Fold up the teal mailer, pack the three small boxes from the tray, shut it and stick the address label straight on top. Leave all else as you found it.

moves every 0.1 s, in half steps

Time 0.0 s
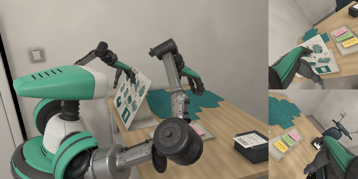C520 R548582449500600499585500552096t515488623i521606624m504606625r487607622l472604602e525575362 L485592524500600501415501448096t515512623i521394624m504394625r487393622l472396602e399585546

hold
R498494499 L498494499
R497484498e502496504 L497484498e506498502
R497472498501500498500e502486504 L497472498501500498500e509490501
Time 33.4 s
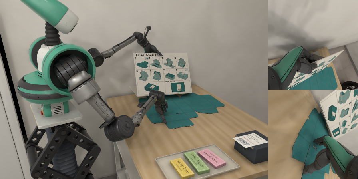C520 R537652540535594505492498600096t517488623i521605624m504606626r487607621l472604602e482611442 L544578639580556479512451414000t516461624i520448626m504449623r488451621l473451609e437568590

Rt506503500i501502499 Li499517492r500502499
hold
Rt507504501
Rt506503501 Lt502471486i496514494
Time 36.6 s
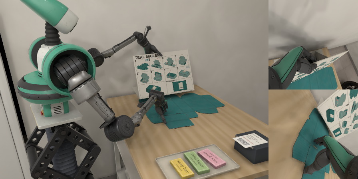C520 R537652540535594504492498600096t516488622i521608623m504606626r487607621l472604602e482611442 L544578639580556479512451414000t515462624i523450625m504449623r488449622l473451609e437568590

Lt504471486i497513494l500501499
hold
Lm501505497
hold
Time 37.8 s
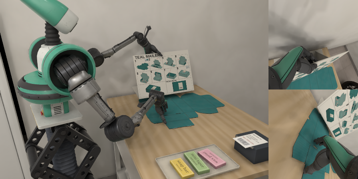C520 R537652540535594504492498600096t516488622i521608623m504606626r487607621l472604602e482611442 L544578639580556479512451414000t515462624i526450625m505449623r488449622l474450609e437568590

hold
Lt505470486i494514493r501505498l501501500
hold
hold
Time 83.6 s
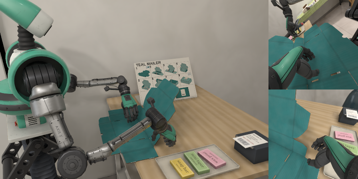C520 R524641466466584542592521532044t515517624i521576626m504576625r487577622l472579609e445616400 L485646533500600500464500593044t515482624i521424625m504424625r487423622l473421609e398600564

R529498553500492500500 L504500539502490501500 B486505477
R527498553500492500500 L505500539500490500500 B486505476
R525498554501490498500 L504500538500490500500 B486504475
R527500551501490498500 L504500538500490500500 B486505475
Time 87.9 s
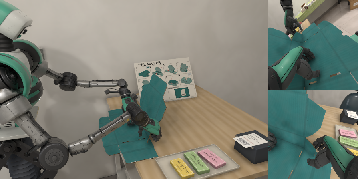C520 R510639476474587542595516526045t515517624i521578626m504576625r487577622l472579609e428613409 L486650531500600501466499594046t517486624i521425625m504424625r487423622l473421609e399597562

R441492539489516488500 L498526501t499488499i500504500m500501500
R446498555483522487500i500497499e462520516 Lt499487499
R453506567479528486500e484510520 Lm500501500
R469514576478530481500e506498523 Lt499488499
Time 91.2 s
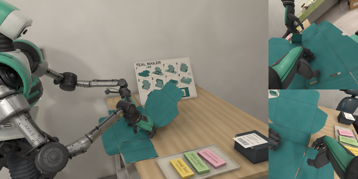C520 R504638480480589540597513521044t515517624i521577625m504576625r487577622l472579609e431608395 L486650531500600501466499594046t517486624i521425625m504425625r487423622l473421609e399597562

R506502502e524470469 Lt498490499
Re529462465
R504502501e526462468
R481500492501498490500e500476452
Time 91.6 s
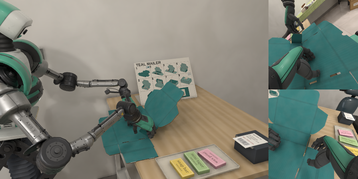C520 R504638480480589540597513521044t515517624i521577625m504576625r487577622l472579609e437601389 L486650531500600501466499594045t517486624i521425625m504426625r487423622l473421609e399597562

R452494480502494473500 Lt498491500
R422494475504492459500
R404494480504490451500 Lt498492500
R395502496505490449500 Li500501500m500499500
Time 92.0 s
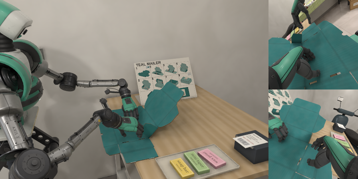C520 R488636475506591542595482526044t515517624i521577625m504576625r487577622l472579609e425601374 L486650531500600501466499594045t517486625i521426625m504426625r487423622l473421609e399597562

R395508517505488449500 Lt498493499
R399514533505488449500e398536493
R401516540503490449500e391540508
R408516537504492451500i500499500e384538520 Lt498491499i500502500
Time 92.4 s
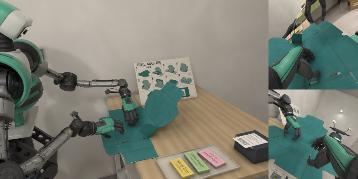C520 R468638481534582546580449532044t515517624i521577625m504576625r487577622l472579609e404607371 L486650531500600501466499594046t517486624i521425625m504425625r487423622l473421609e399597562

R417516534505492456500e381532528 Lt498490499m500501500
R428520531504492459500e388524532 Li500503500
R446528526502494465500e413516535
R464536523500494471500
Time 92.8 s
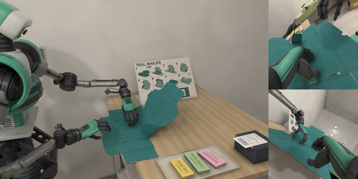C520 R456640486551570550563430533044t515517624i521576625m504576625r487577622l472579609e383612376 L486650531500600501466499594045t517486624i521425625m504426625r487423622l473421609e399597562

R473540521502494473500
R477542520501496475500
R489544517504496474500 Lt498491500i500502500
R504544514503494476500
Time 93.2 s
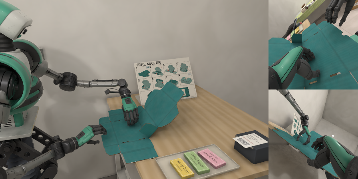C520 R451649491563557553546418534044t515517624i521576625m504576625r487577622l472579609e384614380 L486650531500600501466499594045t517486624i521425625m504426625r487423622l473421609e399597562

R522530511 Lt498492500
R535512510499498496500
R538500511
R536496511499500502500 Li500501500m500499500
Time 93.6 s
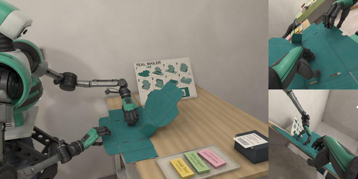C520 R457652493565554554541416535044t515517624i521576625m504576625r487577622l472579609e391616382 L486650531500600501466499594045t517486624i521425625m504426625r487423622l473421609e399597562

R527482508496500505500
R517468505493502510500e465502504
R515458506487502515500
R516456509487500517500 Lt498491499i500502500
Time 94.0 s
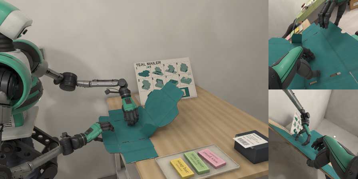C520 R460647494561561550547421538047t516514625i521576625m504576625r487577622l472579609e385617385 L486650531500600501466499594046t517486624i521425625m504425625r487423622l473421609e399597562

R519462508487500515500t499504500 Lm500501500
R521468508490500512500t499506500e476506524 Lt498490499
R521472508493500508500t500508499e527504500
R524474509491500510500t500510499e566502480
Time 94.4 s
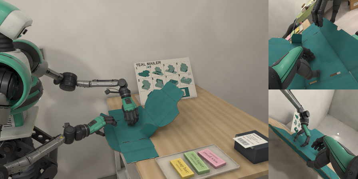C520 R463640495556569546554428543050t514511625i521576625m504576625r487577622l472579609e380618389 L486650531500600501466499594045t517485624i521425625m504426625r487423622l473421609e399597562

R534476512487500517500t500511499e597500481 Lt498491500
R545476515483500522500t500513499
R553480518481500522500t501514499 Lt498492500
R557488519481500522500t502514499 Li500501500
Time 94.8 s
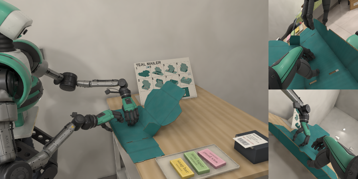C520 R471635497545581537563442551047t514514624i521576625m504576625r487577622l472579609e401618387 L486650531500600501466499594041t516482624i521426625m504426625r487423622l473421609e399597562

R557498519481500522500t502514499 Lt500496500m500499501
R557508519484500520500 Lt500497500i500499500
R551516517484500518500t502511498 Lt500498500m500499500
R542518512487500515500
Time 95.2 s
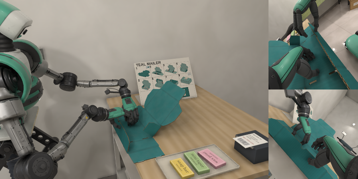C520 R480637500533590527569457558040t515521624i521576625m504576625r487577622l472579609e416615393 L486650531500600501466499594041t516482624i521426625m504425625r487423622l473421609e399597562

R529516507493500510500t502506499 Lt499499500i500499500
R518512503
Rt501504500
Rt501503500 Li501498501
Rt500502500 Lt500500501m500499501
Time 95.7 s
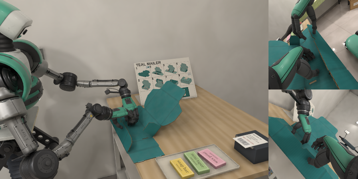C520 R482638501530592526570460559040t516521624i521576625m504576625r487577622l472579609e420615395 L486650531500600501466499594042t515482624i520426625m504425625r487423622l473421609e399597562

R502506501501502498500
R481498492507502492500t500501500 Li500498500
R460490486513500483500t500501500 Lt499500500
R447492480517500478500t501500500e429510458
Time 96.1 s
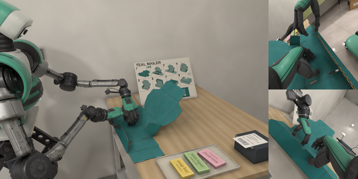C520 R477635499537587532567451556041t515520624i521576625m504576625r487577622l472579609e415616392 L486650531500600501466499594042t516482624i521425625m504425625r487423622l473421609e399597562

R445500482519502477500e413510464
R445514482519502477500t500499500
R450522477514498479500
R475522457498492491500t499498500
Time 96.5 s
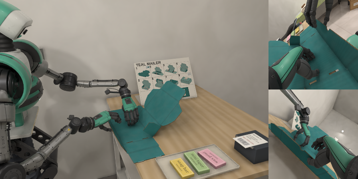C520 R468636496549577541559436549042t516519624i521576625m504576625r487577622l472579609e396617386 L486650531501600501466500594042t516482624i521425625m504425625r487423622l473421609e399597562

R502518436483486501500
R518512426475482507500
R520514425472482509500
R518512426472482509500t500499500
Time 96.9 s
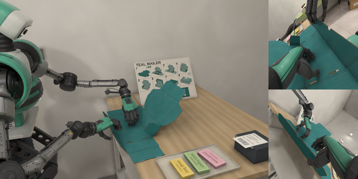C520 R469640479542585533553448567043t515518624i521576625m504576625r487577622l472579609e406605369 L486650531500600501466499594042t516483624i521425625m504426625r487423622l473421609e399597562

R515510434474484509500 Lt499498500
R512506460 Li500499500
R508504486495496503500
hold
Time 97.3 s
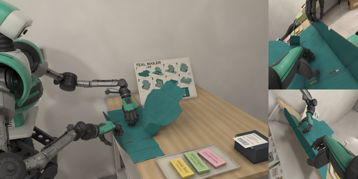C520 R470641472537589528551456574044t515517624i521576625m504576625r487577622l472579609e413594361 L486650531501600501466500594043t516483624i521425625m504425625r487423622l473421609e399597562

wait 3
R501500502
hold
Lt499497500
hold
hold
R547492503497492503500
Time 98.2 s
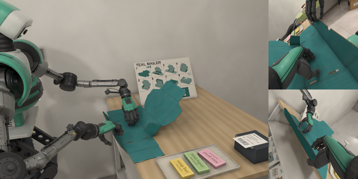C520 R470641472537589528550456575044t515517624i521576625m504576625r487577622l472579609e413594361 L486650531501600501466500594043t516482623i521425625m504425625r487423622l473421609e399597562

R588482507496486505500
R593472517496490507500
R570474531496498507500
R545476547496500505500e553500541 Li500500501
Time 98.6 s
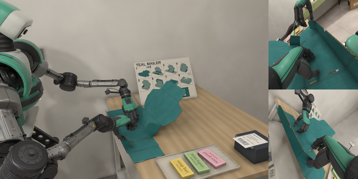C520 R486636477531591527548461579047t516514624i521576625m504576625r487577622l472579609e428589365 L486651531501600501466500594043t516482623i521425625m504425625r487423622l473421609e399597562

R528482554496500505500t499503500
R515492563491504510500t499504500
R507504569484510518500t499505500 Lm500499500
R498518570475512528500t500505500 Lt500498501
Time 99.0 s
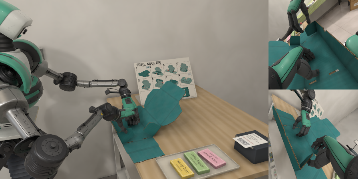C520 R488635487525595520552469579045t513516624i521576625m504576625r487577622l472579609e437593377 L486650531501600500466500594042t516483623i521425625m504425625r487423622l473421609e399597562

R490530568468514537500t501504500 Li500499500
R482536555468514537500t502503500
R473538542473512534500 Lt499499500
R471540527477510529500t502501500
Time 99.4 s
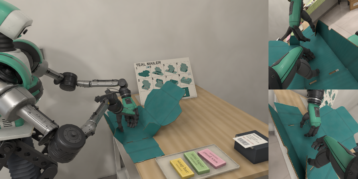C520 R483642498502600498563500578042t514519624i521576625m504576625r487577622l472579609e445596397 L486650531500600501466499594043t516482624i521425625m504424625r487423622l473421609e399597562

R474538517482508524500
R483526509490506514500t502499500
R493514504 Lt499498500
Rt502498500
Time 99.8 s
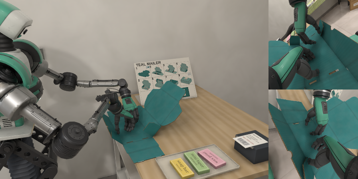C520 R478647500491599489566514574042t515519624i521576625m504576625r487577622l472579609e446597404 L486650531500600500466500594043t516482624i521425625m504424625r487423622l473421609e399597562

Lt500497500i500501500
Rt502498500
R505498497502498499500t502498500
R522474488513494483500t502498500
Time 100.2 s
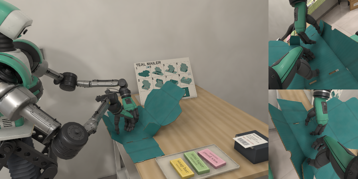C520 R479646499492599491565512575043t516518624i521576625m504576625r487577622l472579609e446597403 L486650531500600500466500594043t516482623i521425625m504424625r487423622l473421609e399597562

R543450473527488466500t501498500
R546442449536484454500t500498500
R535452431539482451500t499499500e455474370
R515468421535484458500t499500500
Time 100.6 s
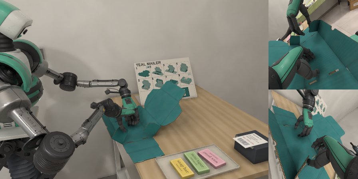C520 R487636491519597513556478580045t516517624i521576625m504576625r487577622l472579609e440594383 L486650531500600500466500594043t516482623i521425625m504424625r487423622l473421609e399597562

R502484423527488471500t499501500
R498496451515492484500 Lt500496500
hold
R504502501
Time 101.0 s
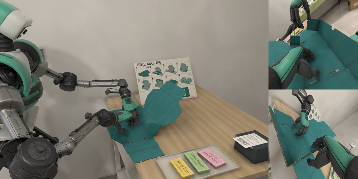C520 R487634481532591527547460579044t516517624i521576625m504576625r487577622l472579609e432590369 L486650531501600500466500594043t516483623i521425625m504425625r487423622l473421609e399597562

hold
hold
hold
hold
Re482524505
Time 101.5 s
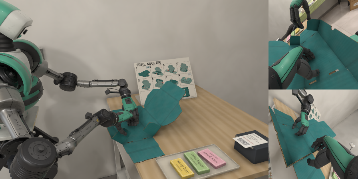C520 R487634481532591527547460579044t516517624i521576625m504576625r487577622l472579609e432590369 L486650531500600500466500594043t516482623i521425625m504424625r487423622l473421609e399597562

Re466544511
Re456554516
Re454554522
Re450556527
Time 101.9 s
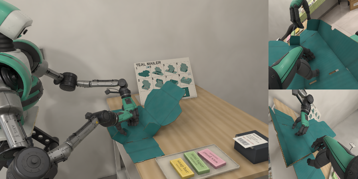C520 R487634481531591527547460579044t515517624i521576625m504576625r487577622l472579609e424600373 L486650531500600500466500594043t516482623i521425625m504424625r487423622l473421609e399597562

Re449556533
R502502501e446556540
Re447552545
hold
